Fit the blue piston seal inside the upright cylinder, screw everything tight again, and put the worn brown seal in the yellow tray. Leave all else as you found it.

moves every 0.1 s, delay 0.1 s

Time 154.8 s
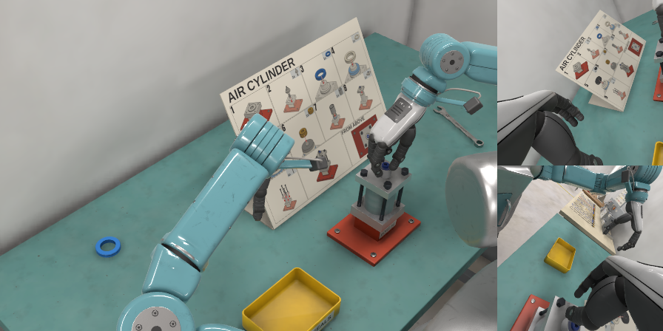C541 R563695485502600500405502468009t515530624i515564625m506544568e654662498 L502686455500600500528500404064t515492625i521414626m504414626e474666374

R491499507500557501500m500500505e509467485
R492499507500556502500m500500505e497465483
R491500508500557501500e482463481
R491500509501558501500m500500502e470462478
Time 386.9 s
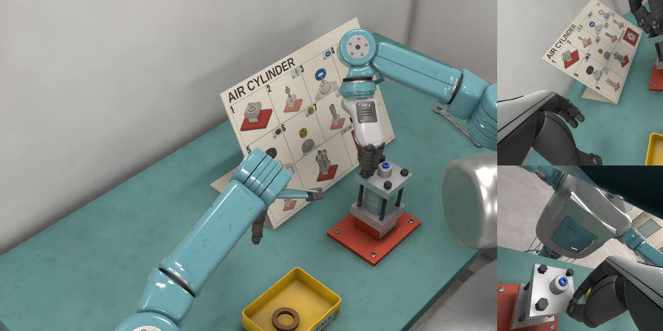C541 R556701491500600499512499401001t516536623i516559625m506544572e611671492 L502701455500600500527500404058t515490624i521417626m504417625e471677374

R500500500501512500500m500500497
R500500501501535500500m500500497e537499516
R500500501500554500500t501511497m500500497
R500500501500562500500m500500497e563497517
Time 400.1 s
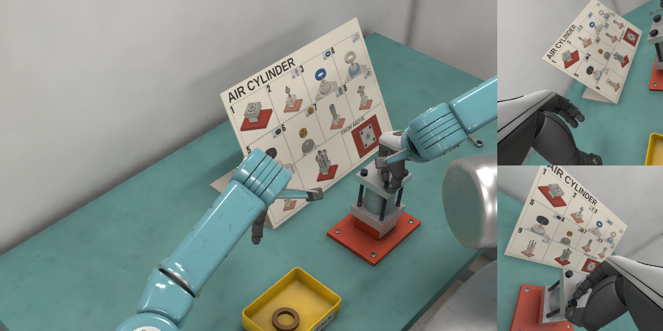C541 R565701482501600500461501592009t514529624i515562626m506545563e645640486 L502701455500600500527500404058t515490624i521417626m504417625e471677374

R500500500499442501500t501501500i500502500m500498507
R500500500499446501500t501500500m500499505e534535517
R500500501499448501500m500498505
R499500501500449501500m500499504e508543518
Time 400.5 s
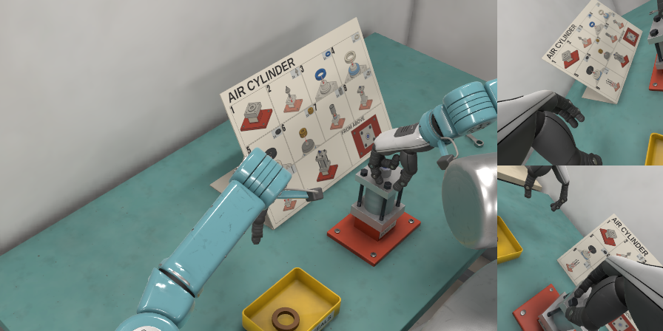C541 R565701482501600500406501534009t515530624i515565626m506544568e659654494 L502701455500600500527500404058t515490624i521417626m504417625e471677374

R500501501500448500500
R501501501499446499500
R500500500499444500500m500501502
R499500500500442500500
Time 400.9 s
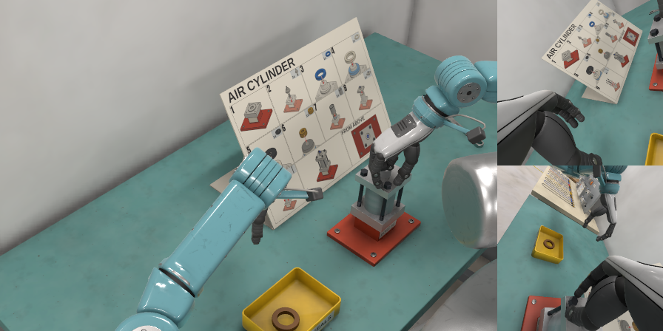C541 R566701482501600500409501460008t515530624i515565626m506542572e654669500 L502701455500600500527500404058t515490624i521417626m504417625e471677374

R499501500500439500500m500501502e450515505
R499501499500438500500
R500500499500439500500t500501501i500497500e443502494
R500500500500445499500t500504501i501494500
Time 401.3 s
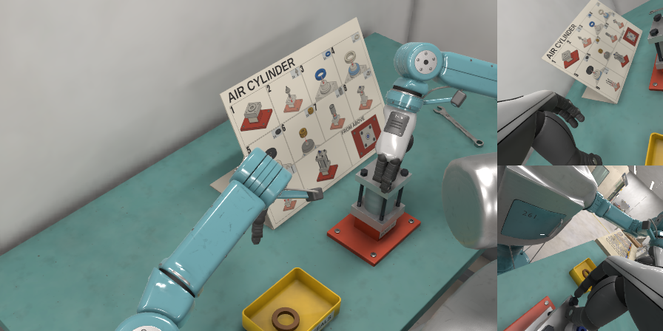C541 R565701482499600500472500404008t516531624i515564626m506543574e633674500 L502701455500600500527500404058t515490624i521417626m504417625e471677374

R499501500501455499500
R499502500501472499500t499502499i500497499
Rt500507498i501493498m500500499
R501500501501498499500t501512496i502488496m500500497
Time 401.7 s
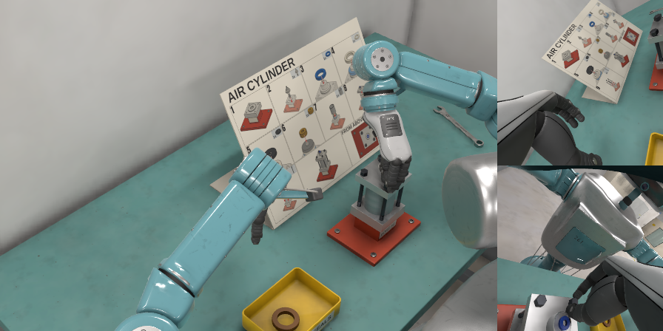C541 R565701482499600499524499403003t516534625i516560626m506543574e622674497 L502701455500600500527500404058t515490624i521417626m504417625e471677374

Rt501514495i502485495
Rm500500497
R500500500501511500500t501512496m500500497
R500500500501535500500m500500497e532498509
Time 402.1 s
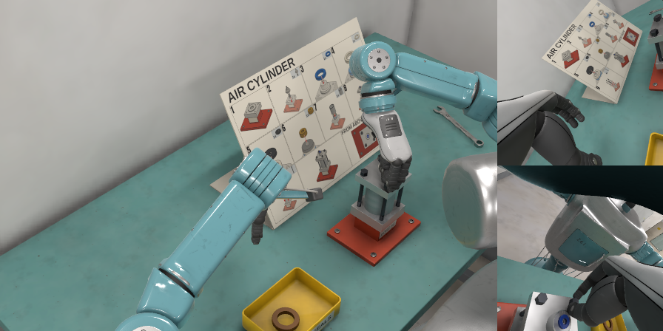C541 R565701482500600500524500403000t515536624i516559625m506544570e622674497 L502701455500600500527500404058t515490624i521417626m504417625e471677374

R501500501500554500500m500500497
R501500501500561500500e558496509
R500500501500562500500t503512496m500500497
R500500501500563501500e555488498
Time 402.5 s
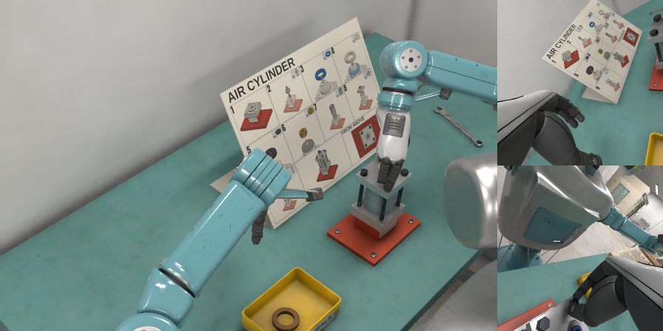C541 R565701482501600501462501407000t514536624i516559625m507544567e638673501 L502701455500600500527500404058t515490624i521417626m504417625e471677374

R500500501500561501500m500500497
R500500501499557501500e537475489 Le500500500
R500500501499554502500
R501500501500552501500m500501498
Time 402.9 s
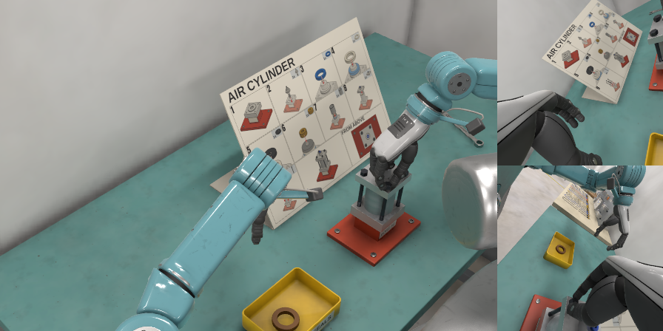C541 R565701482501600500403501478000t516536624i516558625m507544564e659663497 L502701455500600500527500404058t515490624i521417626m504417625e471677374

R501500501500552501500e501467486
R500500501500553500500
R500500500501555500500
R500500500501557500500e462464482
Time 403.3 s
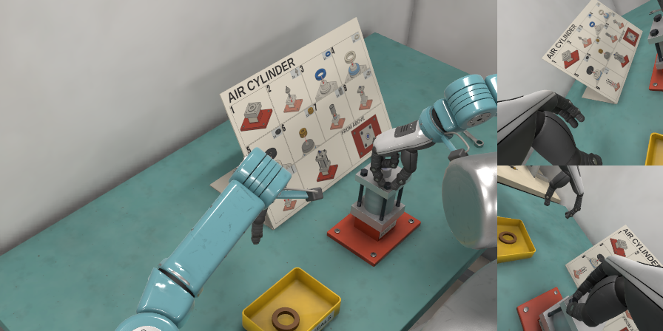C541 R565701482501600499414501551001t516536624i516558625m507545563e654650492 L502700455500600500527500404058t515490624i521417626m504417625e471677374

R500499501501560500500
R500500501500562500500e448470476
R500500501500562500500
R501499500501562500500
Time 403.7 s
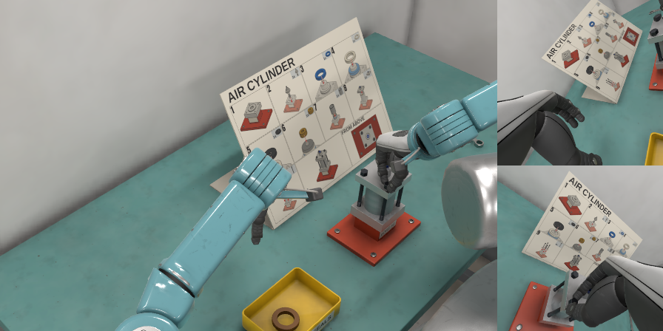C541 R565701482500600499483501599002t516535624i516557625m507545562e634638482 L502701455500600500527500404058t515490624i521417626m504417625e471677374

R500500500501562500500e452493477
R500500500501556500500t500515495i502488495e460495477
R500499500501545500500
R500499500500532500500t501508498i501493498
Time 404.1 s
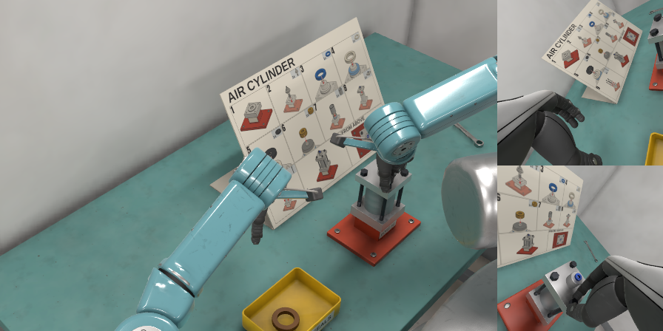C541 R565701482500600500562500578002t515535624i516557625m507545562e617636474 L502701455500600500527500404058t515490624i521417626m504417625e471677374

R500499500500519500500t501500500i500499500
R501499500500498500500t502499500i500501500
R501499500500469500500t501498500i500501500e518493503
R500500501500447500500t501498500i500502500
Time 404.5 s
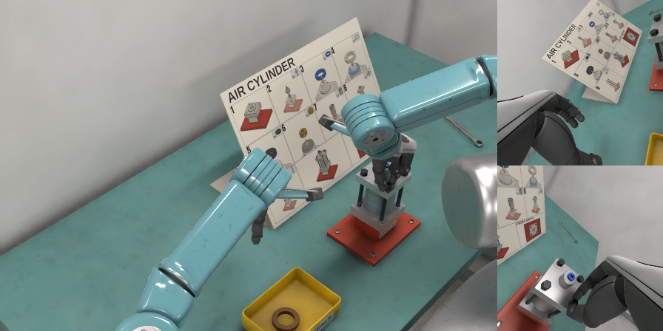C541 R565701482500600500572500569004t515533624i516559625m507545562e618636474 L502701455500600500527500404058t515490624i521417626m504417625e471677374

R500500500500439500500t500498500i499502500
R500500500500438500500t500497500i499503500e549503521
R500500500500438500500i500503500
R499501500499438500500t500499500e555521526
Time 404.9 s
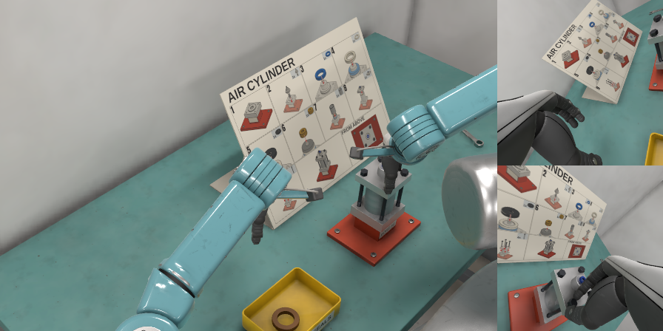C541 R565701482500600500494500600008t515530624i516560625m507545562e637637482 L502700455500600500527500404058t515490624i521417626m504417625e471677374

R500501501499438500500t500501500i500503500
R501500500499440501500t500501500m500500502e550536523
R501500500499443501500m500499507
R500500500499445500500m500499505
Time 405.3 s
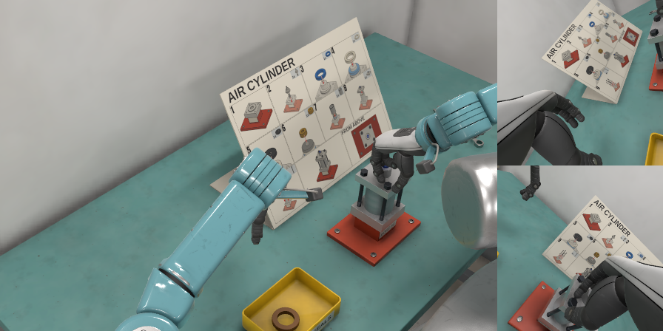C541 R565701482501600500419501559010t515530624i516564625m507545564e656650492 L502701455500600500527500404058t515490624i521417626m504417625e471677374

R499500501499447500500m500498505
R499500501499448501500m500498504
R500500501499448501500
R500501501500447500500m500500502
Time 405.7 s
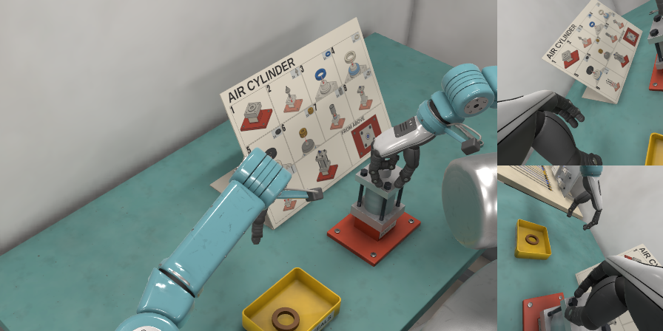C541 R565701482501600500401501486008t515530624i516564625m507542570e658664498 L502701455500600500527500404058t515490624i521417626m504417625e471677374

R499501501500445500500m500501502
R499501500500441500500e457516507
R500500500500439500500
R500500499500438499500m499501502e442505497
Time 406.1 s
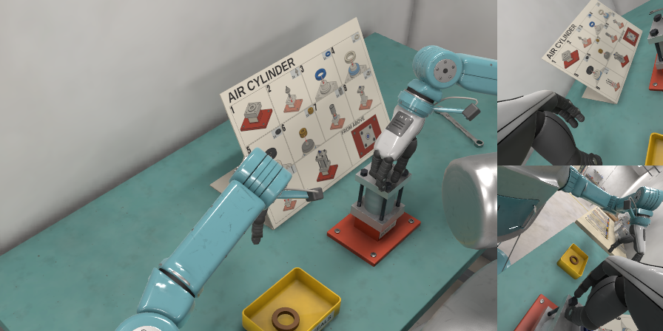C541 R565701482500600500433500425009t515530624i516564625m507542572e647671501 L502701455500600500527500404058t515490624i521417626m504417625e471677374

R499501499500441499500t500505500i500496500
R499501500501449499500t499505500
R499501501501463499500i500496500e465499490
R500501500501482499500t499500500i500499500
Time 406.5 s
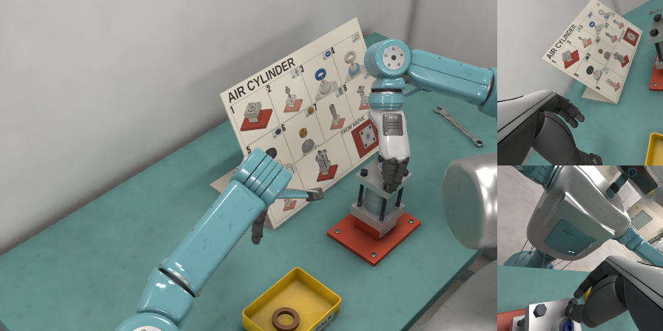C541 R565701482499600499516499401003t516534624i516561625m506543574e622673497 L502701455500600500527500404058t515490624i521417626m504417625e471677374

Rt500505498i501495498m500500499
Rt501510496i502490496m500500497
Rt501513496i502488496
R500499500501502500500t501512496m500500497
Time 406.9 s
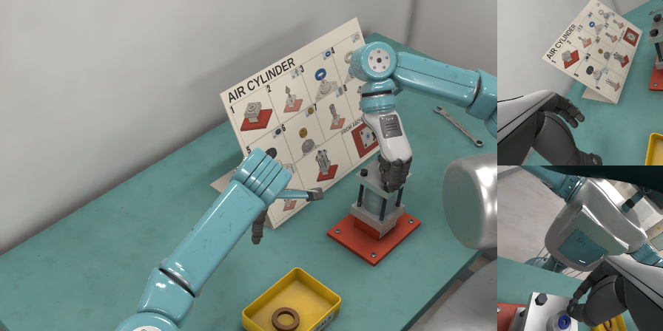C541 R565701482500600500525500403001t515535624i516559625m506544573e621673497 L502701455500600500527500404058t515490624i521417626m504417625e471677374

R500499501501522500500m500500497
R500500501500546500500t501512496i501488496m500500497e541499511
R501500501500559500500m500500497
R500500501500562500500e560492505
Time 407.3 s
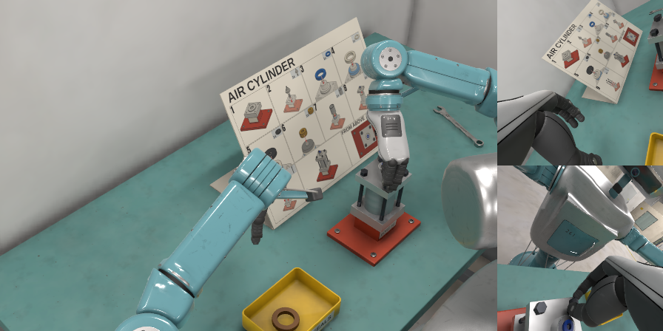C541 R565701482501600501483501401000t515536623i516559625m506544569e635672500 L502701455500600500527500404058t515490624i521417626m504417625e470677374

R500500501500563501500m500500497
R500500501500563502500
R500500501499559502500m500500497e542480491
R500499501499554501500
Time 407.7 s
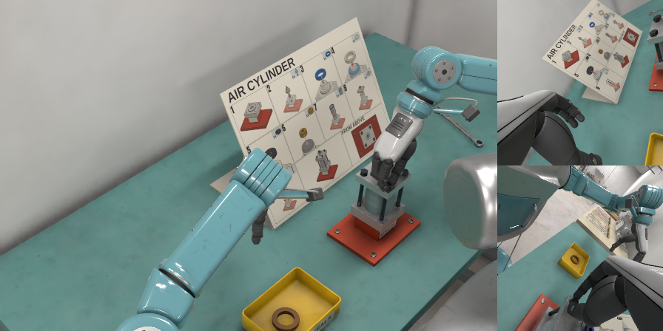C541 R565701482501600501419502442000t515536624i516559625m506544566e652669500 L502700455500600500527500404058t515490624i521417626m504417625e471677374

R500499501500552501500m500501497e517468485
R500500501500552501500
R500500501500553501500
R500500501500554500500e481462483
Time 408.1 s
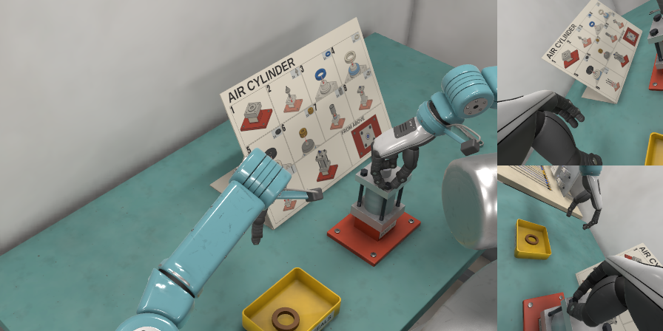C541 R565701482501600500401501515001t516536624i516559625m506545563e660656494 L502701455500600500527500404058t515490624i521417626m504417625e470677374

R500500501500556500500
R500499501501559500500
R500500501501561500500
R500500501500562500500
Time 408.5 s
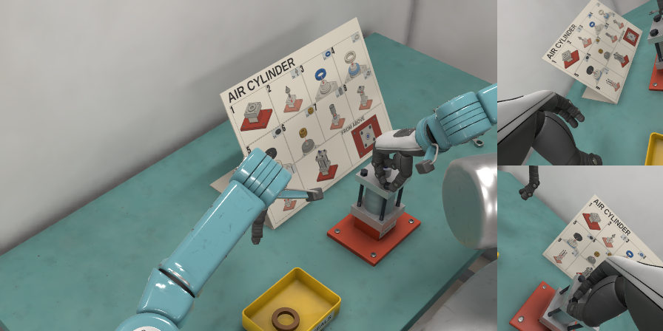C541 R565701482501600499442501582001t516536624i516559625m506545563e648641487 L502701455500600500527500404058t515490624i521417626m504417625e471677374

R500500501500562500500
R501500501501562500500e449491476
R501500501501560500500
R501500500501551500500
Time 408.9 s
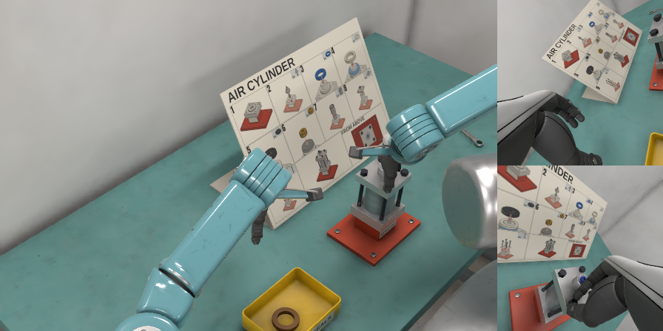C541 R565701482500600499528501596002t515535624i516558625m506545563e626635477 L502701455500600500527500404058t515490624i521417626m504417625e471677374

R500500500500540500500t501511496i501492497
R500499500500526500500t501504499i501497499
Rt500499500i500501500
R501499501500483500500i500501500e510495501
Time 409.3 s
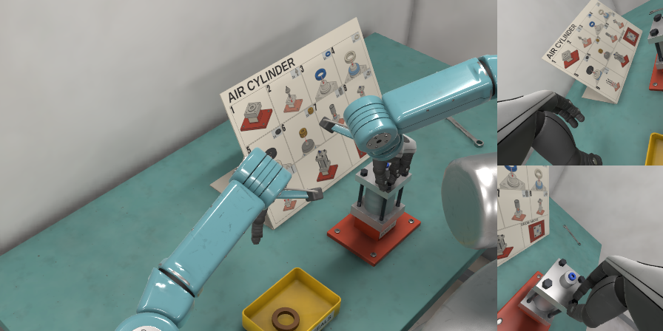C541 R565701482500600500578500562002t515534624i516558625m506545563e615637473 L502701455500600500527500404058t515490624i521417626m504417625e471677374

R501500501499456500500t501498500i500502500
R501500500499441500500t501498500i500502500
R500500500500438500500t500498500i499502500e546500518
R500500500500438500500
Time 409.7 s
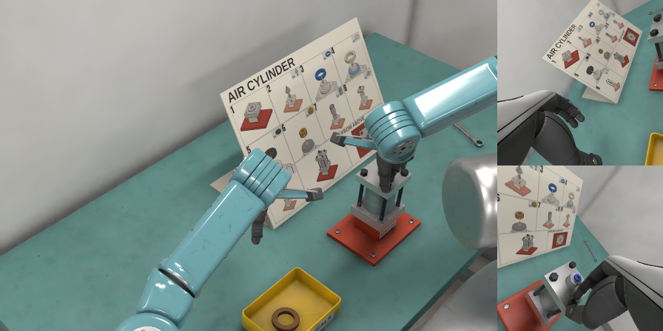C541 R566701482500600499527501596006t516531624i516560625m506545563e629635478 L502701455500600500527500404058t515490624i521417626m504417625e471677374

R499501500500438500500e554516525
R499502500499437500500i500502500
R500500500499437501500i500502500e554534525
R501500500499441501500t500499500i500502500m500499505
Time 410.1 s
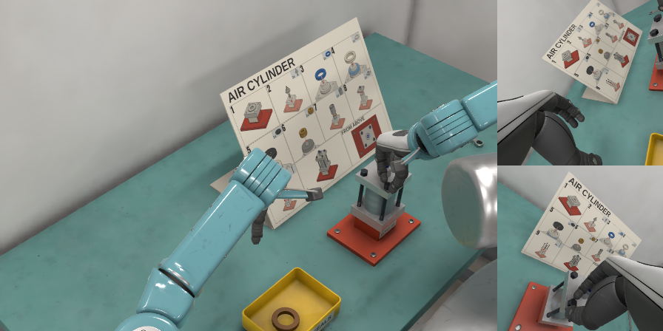C541 R565701482501600500451501587007t515531624i516561625m506545563e645641486 L502701455500600500527500404058t515490624i521417626m504417625e471677374

R500500500500444501500
R499500500500446501500m500500503
R500500501499447501500i500501501m500500502
R500500501499448500500m500500502
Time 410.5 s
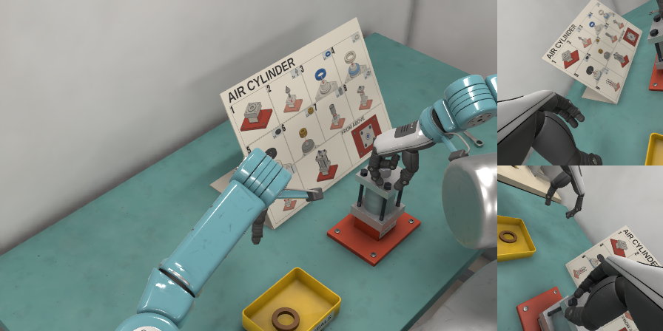C541 R565701482501600501403501523009t515530624i516563625m506544567e659656494 L502701455500600500527500404058t515490624i521417626m504417625e471677374

R500500501499447500500
R499500501500446500500m500500502
R499500501500443500500m500500502e463517508
R500500500500440500500m500500502
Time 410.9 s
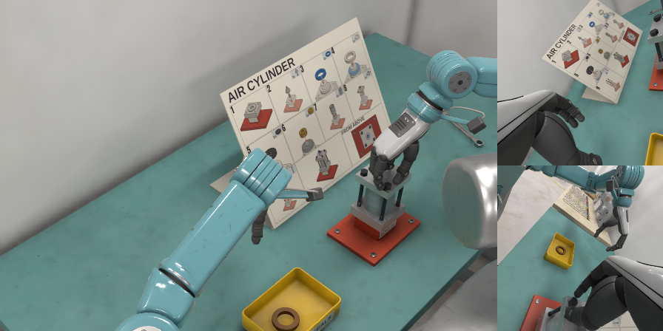C541 R565701482501600501419501441009t515530624i516564626m506544569e650670500 L502701455500600500527500404058t515490624i521417626m504417625e471677374

R500500499500438500500m500500502
R499501500500439500500t500502500i500497500m500500504e442505495
R499501500500445499500t500504500i500494500
R499502500501455499500t498503501
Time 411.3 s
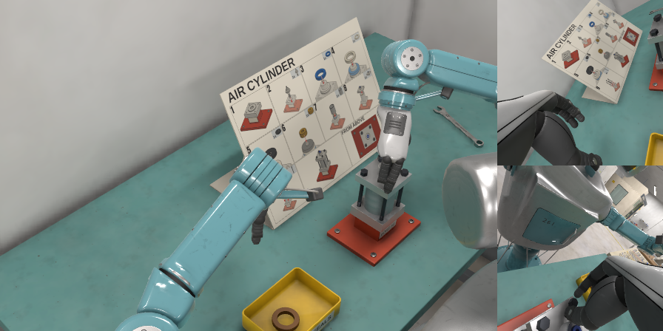C541 R565701482499600500493499400006t517533624i516563626m506543573e628673499 L502701455500600500527500404058t515490624i521417626m504417625e471677374

R500502500501473499500t498503501
R501501500501489499500t500503499i501494498
Rt501508496i502490496m500500497
R500500501
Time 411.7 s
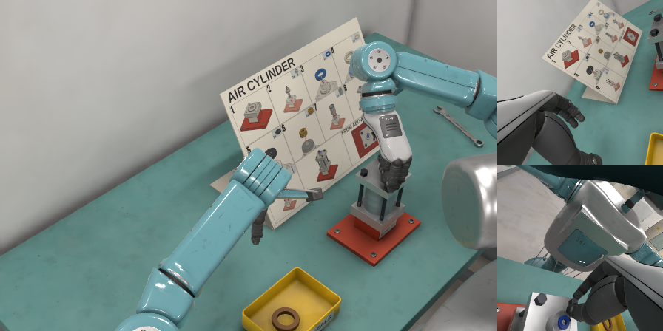C541 R565701482500600499526500404002t515534625i516559626m506544574e621673497 L502701455500600500527500404058t515490624i521417626m504417625e471677374

Rt501509497i501490497m500500497
Rt502511497i502488496m500500497
R500500501500512500500i502487495m500500497e510498503
R500500501501535500500t501511497i502486495m500500497
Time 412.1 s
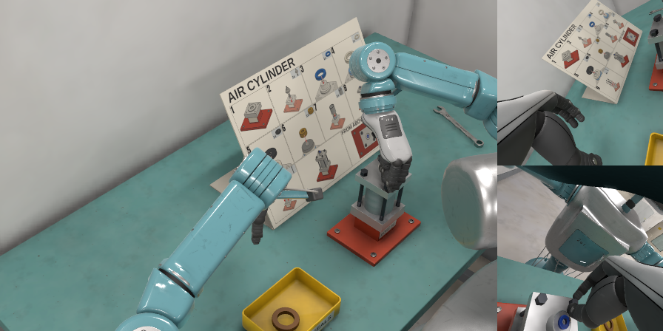C541 R565701482500600500525500403000t515536623i516558625m506544570e622673497 L502701455500600500527500404058t515490624i521417626m504417625e471677374

R501500501501554500500m500500497e551497511
R500500501500561501500m500500497
R500500501499563501500m500500497e559492503
R500500501499563501500
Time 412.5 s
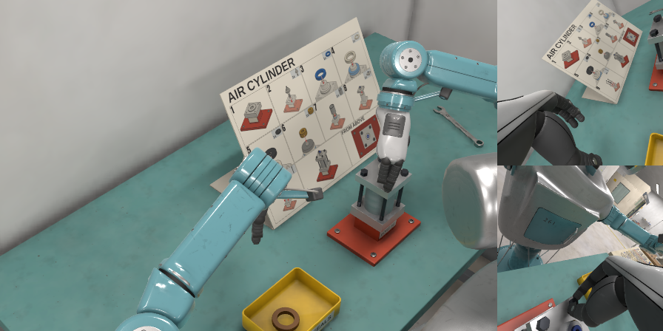C541 R565701482501600501452501412000t515536624i516559625m507544566e644671501 L502701455500600500527500404058t515490624i521417626m504417625e471677374

R500500501500561501500t502511496m500501497
R500500501500557501500e536475489 Le500499500
R500500501499553501500e526467485
R501500501500552501500
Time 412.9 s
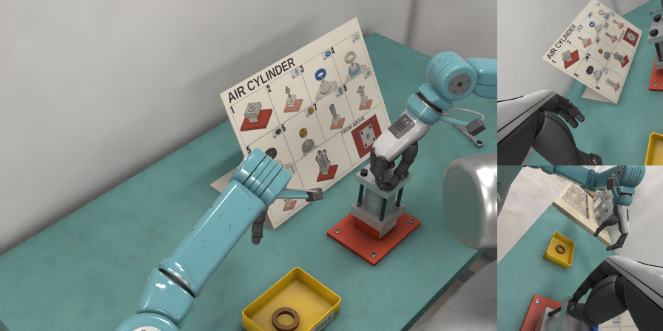C541 R565701482501600501405502469001t516536624i516559625m507545563e657665498 L502701455500600500527500404058t515490624i521417626m504417625e471677374

R501500501500552501500
R500500501500553501500
R500500501500555501500e475464483
R500500501501558500500
